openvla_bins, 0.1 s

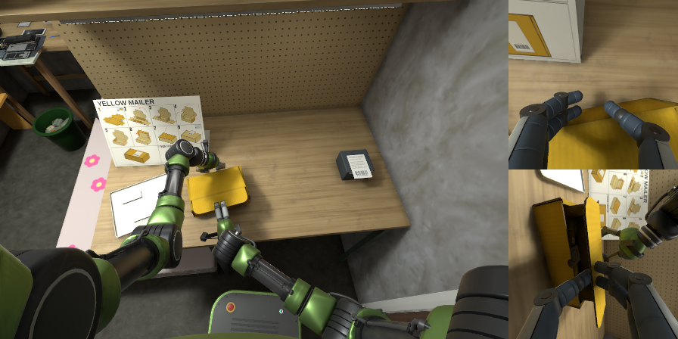R -120 136 901, -27 -59 76, -10 -77 -63, 0, tips 0 -7 145, 12 9 146, -12 9 147. L -178 -5 1056, -1 23 97, 100 -2 1, 30, tips 0 24 145, 12 -23 147, -12 -23 146. Base. Camera 974, 0 -52 -86

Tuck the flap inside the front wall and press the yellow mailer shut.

128 128 128 128 128 128 0 128 128 128 128 128 128 128 128 128 128 128 128 128 128 128 60 128 128 128 128 128 128 128 128 128 128 128 128
